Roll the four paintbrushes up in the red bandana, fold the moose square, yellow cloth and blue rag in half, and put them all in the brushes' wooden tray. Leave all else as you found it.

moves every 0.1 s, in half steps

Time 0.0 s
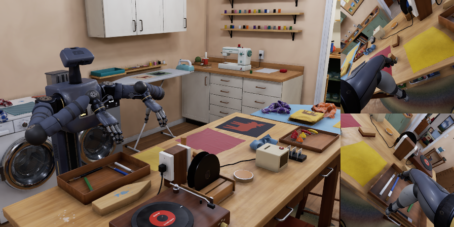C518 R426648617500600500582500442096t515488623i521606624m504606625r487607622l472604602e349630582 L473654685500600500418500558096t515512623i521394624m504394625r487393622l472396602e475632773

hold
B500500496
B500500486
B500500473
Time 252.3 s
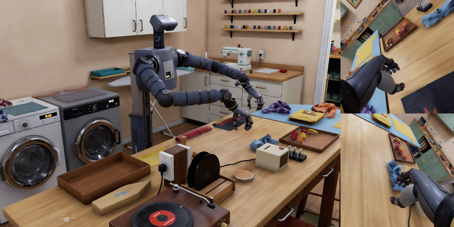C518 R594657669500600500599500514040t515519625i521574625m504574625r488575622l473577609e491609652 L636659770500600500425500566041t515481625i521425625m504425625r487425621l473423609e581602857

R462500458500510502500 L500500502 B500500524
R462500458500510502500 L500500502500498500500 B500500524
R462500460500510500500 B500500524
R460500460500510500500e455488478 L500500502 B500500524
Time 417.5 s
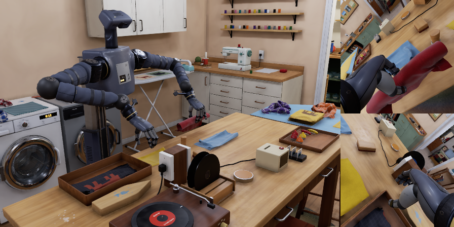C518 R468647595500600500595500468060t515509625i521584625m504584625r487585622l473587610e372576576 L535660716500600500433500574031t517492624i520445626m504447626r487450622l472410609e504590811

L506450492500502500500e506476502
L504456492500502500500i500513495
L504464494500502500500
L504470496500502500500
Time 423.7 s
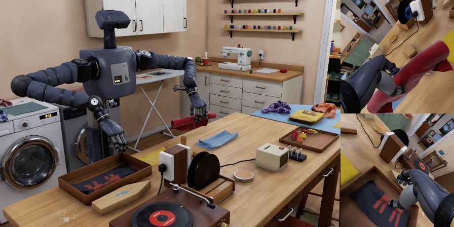C518 R433647582500600500583500444060t515509625i521584625m504584625r487585622l473587610e335576591 L532648677500600500458500591031t517492624i521445626m504447626r487450622l472410609e528585779

B500500424
B500500425
B500500426
B500500429
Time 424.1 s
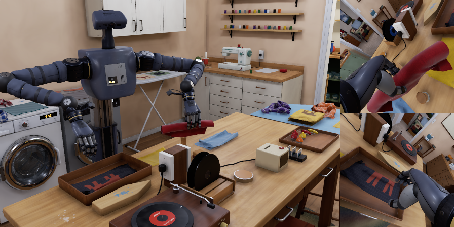C518 R402647579500600500567500426060t515509625i521584625m504584625r487585622l473587610e309576610 L520647649500600500481500598031t517492624i521445626m504447626r487450622l472410609e540585748

B500500435
B500500442
L500500502 B500500450
B500500460
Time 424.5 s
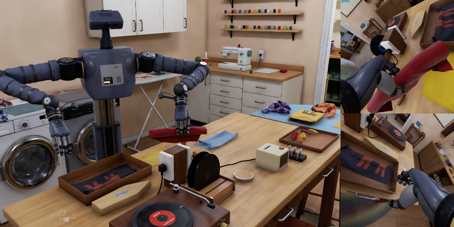C518 R377647581500600500553499415060t515509625i521584625m504584625r487585622l473587610e291576630 L506647629500600500499500600031t517492624i521445626m504447626r487450622l472410609e544585723

R502500500 B500500471
L502500502 B500500482
B500500492
R504498500 L504500502
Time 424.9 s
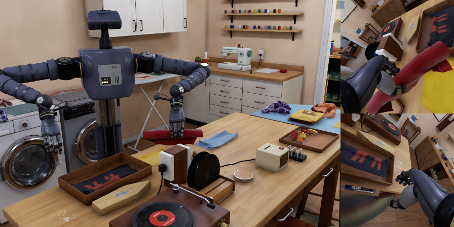C518 R369647583500600500547499412060t515509625i521584625m504584625r487585622l473587610e286576637 L500648623500600500505500600031t517492624i521445626m504447626r487450622l472410609e545585714

hold
hold
L498498500
hold
hold
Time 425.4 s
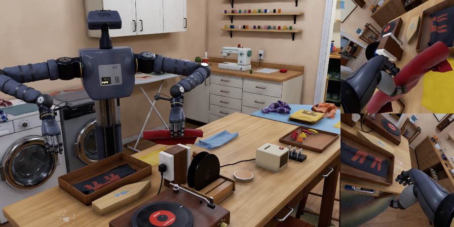C518 R369647583500600500547500412060t515509625i521584625m504584625r487585622l473587610e286576636 L501647623500600500505500600031t517492624i521445626m504447626r487450622l472410609e545585715

hold
hold
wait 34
R498498492 L492498498500498500500
R495496484 L482498491500494500500
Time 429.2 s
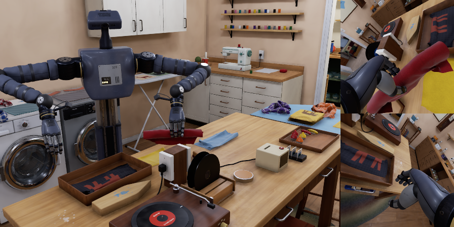C518 R369647583500600500547500412060t515509625i521584625m504584625r487585622l473587610e287576636 L501647623500600500505500600031t517492624i521445626m504447626r487450622l472410609e545586714

R493494474 L473498486498492500500
R490494465500498500500 L463498482498490500500
R490492457 L453498477498486500500
R489490449500498500500 L445498473496484500500
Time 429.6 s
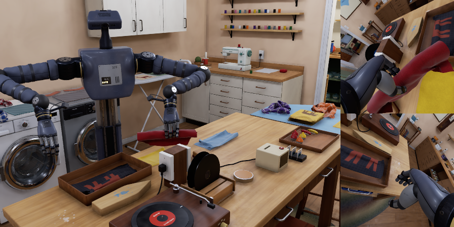C518 R368645575500600500548500412060t515509625i521584625m504584625r487585622l473587610e287576635 L492647619500600498496502600031t517492624i521445626m504447626r487450622l472410609e543590706

R487488445500496500500 L440498471496482500500
R487488445 L436498468496482500500
R489490447500498500500 L434498466496482500500e462528418
R491492449500496500500 L434498466496482500500e456526418
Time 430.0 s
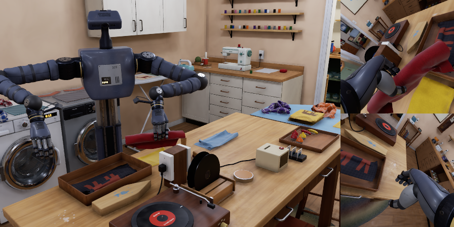C518 R365643563500600500550500413060t515509625i521584625m504584625r487585622l473587610e290576631 L478647611501600495482505598031t517492624i521445626m504447626r487450622l472410609e537597690

R493494452 L434498466496482498500e452526419
R494496456500498500500 L436500466494482498500
R498496458500496500500 L436500466494482498500
R500498460498496500500 L436500466496482498500
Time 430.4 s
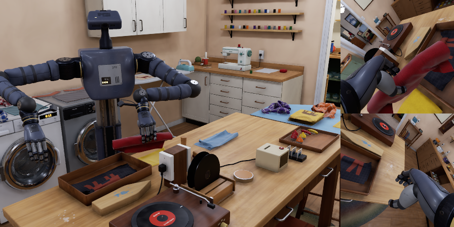C518 R364642553500600501553501415060t515509625i521584625m504584625r487585622l473587610e293577626 L464647603503600492469509595031t517492624i521445626m504447626r487450622l472410609e525603672

R500500462498496500500 L434502464494482498500
R500500464 L434504464494482498500e429518440
R500498466500498500500 L436506466494484498500e427512444
R500498468500496500500 L438508467492484498500e425510450
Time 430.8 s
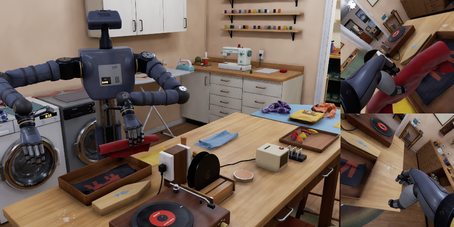C518 R364642546500600500554500416060t515509625i521584625m504584625r487585622l473587610e297578622 L451647596506599489458513590031t517492624i521445626m504447626r488450622l472410609e509607659

R502500468500496500500 L438510467492482498500
R504500470498496500500 L438510467494484496500
R503500474498496500500 L442512469494486496500
R505498478500496500500 L448510469494486498500
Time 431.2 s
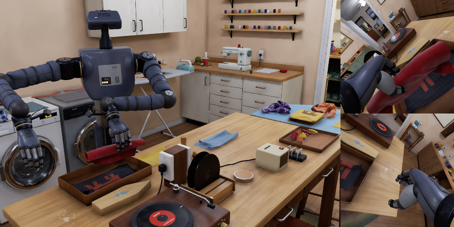C518 R365642538500600500557500418060t515509625i521584625m504584625r487585622l473587610e301579618 L436650587511598485446519582031t517492624i521445626m504447626r488450622l472410609e491610650

R505498482 L455508474494488498500
R507500486500498500500e513492487 L461508478494490498500
R505500488e508494492 L467508482496492498500
R505498490500498500500 L473506486498494498500
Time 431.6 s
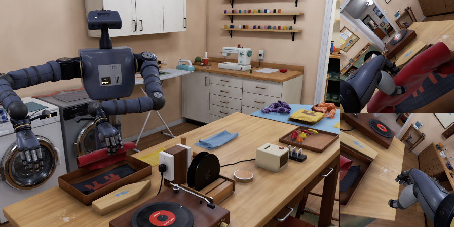C518 R366642535500600500559500419060t515509625i521584625m504584625r487585622l473587610e303578615 L428652582514597482440522577031t517492624i521445626m504447626r488450622l472410609e478611646

R502500494 L481504489498496498500
L486502491498496498500
R502500500 L492500496498498500500
R502500500
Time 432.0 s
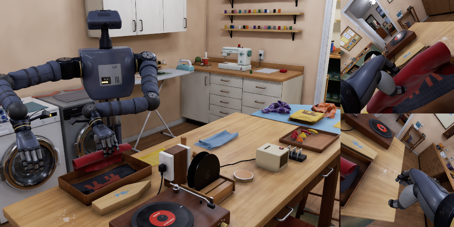C518 R366642533501600500559500420060t515509625i521584625m504584625r487585622l473587610e304579615 L424653580516597481438524575031t517492624i521445626m504447626r488450622l472410609e472611646

hold
hold
hold
hold
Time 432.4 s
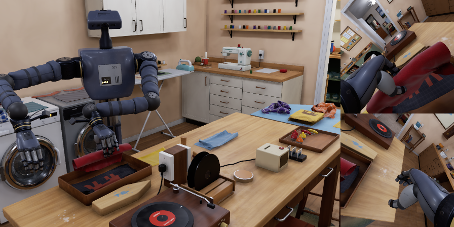C518 R366642533500600500559500420060t515509625i521584625m504584625r487585622l473587610e304579615 L424653580515597481438524575031t517492624i521445626m504447626r488450622l472410609e473611646

hold
hold
hold
hold
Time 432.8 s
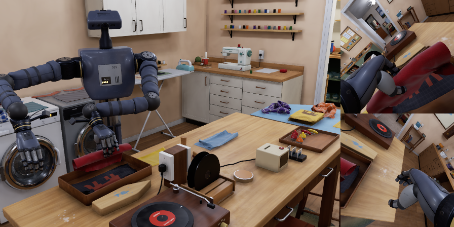C518 R366642533500600500559500420060t515509625i521584625m504584625r487585622l473587610e304579615 L424653580515597481438524575031t517492624i521445626m504447626r488450622l472410609e473611646

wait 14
L500506500
L500516500e498500500
L498524502498500498500
L498528502
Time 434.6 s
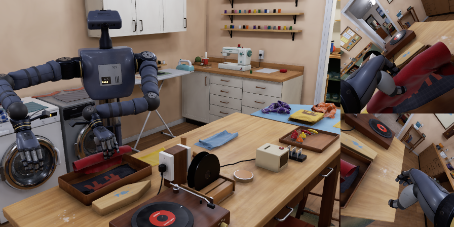C518 R366642533500600500559500420060t515509625i521584625m504584625r487585622l473587610e304579615 L424656580516597481438525575031t517492624i521445626m504447626r488450622l472410609e472611646

L498532504
L496534504
L494534504
L494534506
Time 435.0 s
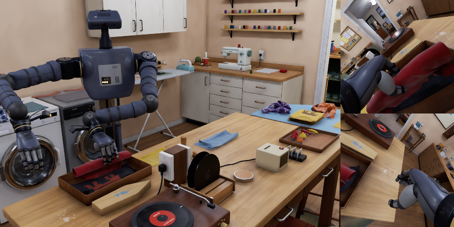C518 R366642533500600500559500420060t515509625i521584625m504584625r487585622l473587610e304579615 L423664580516597481438525575031t517492624i521445626m504447626r488450622l472410609e470615648

L491534510502502502500
L489530511506502506500
L487526513511500511500
L485524513517500513500e496504502
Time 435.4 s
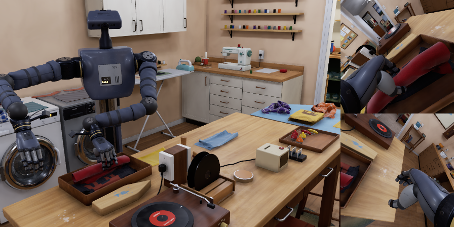C518 R366642533500600500559500420060t515509625i521584625m504584625r487585622l473587610e304579615 L420671583512598485438519576031t517492624i521445626m504447626r488450622l472410609e468618650

L483522515519500515500e498504502
L483520515521500519500e500506504
L485518515523500519500
L489516511523500517500
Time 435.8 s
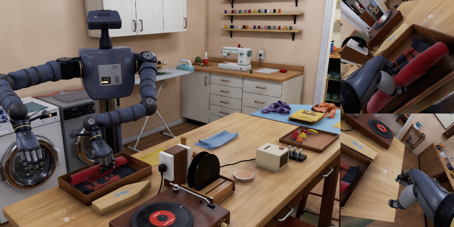C518 R366642533501600500559500420060t515509625i521584625m504584625r487585622l473587610e304579615 L416676587499600501437498577031t517492624i521445626m504447626r488450622l472410609e468619650

L491514510519500515500e502496496
L494512506515500513500e507488490
L496508502513500511500e504490492
L498506502510500509500
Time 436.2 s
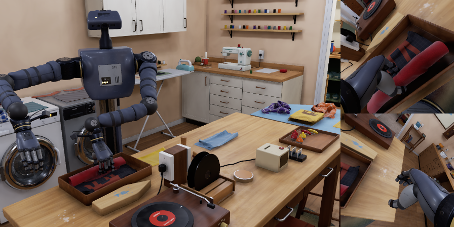C518 R366642533500600500559500420060t515509625i521584625m504584625r487585622l473587610e304579615 L414679588489598514438482576031t517492624i521445626m504447626r487450622l472410609e469618649

hold
hold
hold
Lr500503498
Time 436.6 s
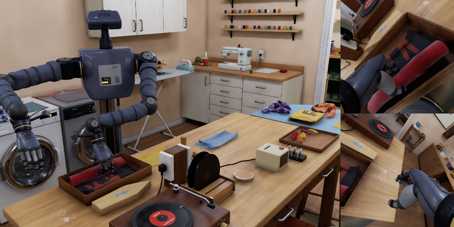C518 R366642533500600500559500420060t515509625i521584625m504584625r487585622l473587610e304579615 L414679589487598516438480576031t517492624i521445626m504447626r487450622l472410609e469618649

Lt499479498i499506498m500500498r500497500l501501500
Lt499490500i500488501m500485500r499485501l500499500
Lt498499500i501472500m500473500r500472501l500501500
Lt499504500i500475499m500472499r498472499
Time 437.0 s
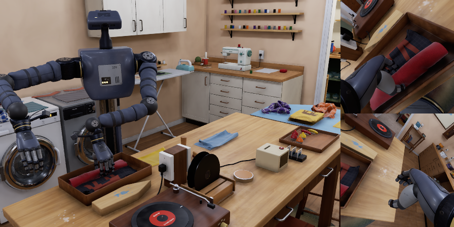C518 R366642533500600500559500420060t515509625i521584625m504584625r487585622l473587610e304579615 L414679589487598516438480576046t515487624i522426627m504426627r487428624l472411609e469618649

Lt499507500i499482498m500482499r500481499
Lt500503500m500493499r501491498l501501500
Lt500501500i500496499
Li500499500
hold
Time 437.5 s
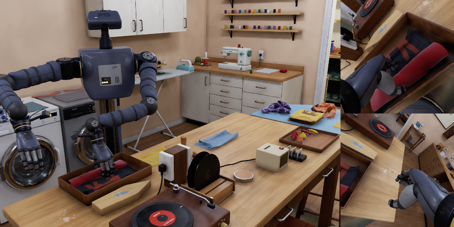C518 R366642533500600500559500420060t515509625i521584625m504584625r487585622l473587610e304579615 L414679589487598515438480576062t515492624i521415625m504415625r487415621l473412609e469618649

Li500501500
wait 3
L500498502498500498500
L500496502496500496500
L500494500
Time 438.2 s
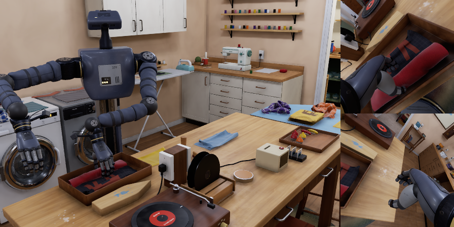C518 R366642533500600500559500420060t515509625i521584625m504584625r487585622l473587610e304579615 L414678589489598514438482576062t515492624i521415625m504415625r487415621l473412609e469618649

L500496500496500498500
L500496500496500498500
L500496502496500498500
L500494500496500498500
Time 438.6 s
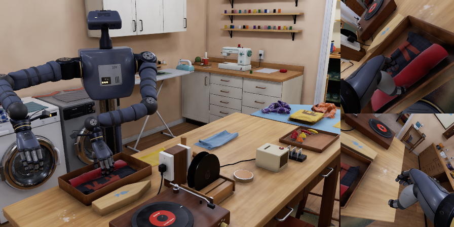C518 R366642533500600500559500420060t515509625i521584625m504584625r487585622l473587610e304579615 L414677589490599511437485577062t515492624i521415625m504415625r487415621l473412609e469618649

L500492500498500498500
L500488500
L502480500
L502474498498500498500
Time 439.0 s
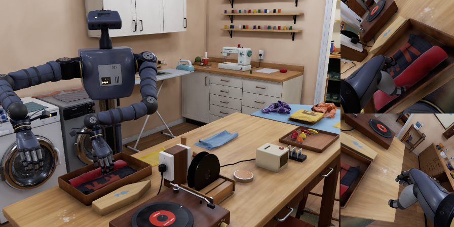C518 R366642533501600500559500420060t515509625i521584625m504584625r487585622l473587610e304579615 L414674588491599510437486577062t515492624i521415625m504415625r487415621l473412609e469617649

L502470498
L502470500
L502474500e507482490
L502478500e507478488
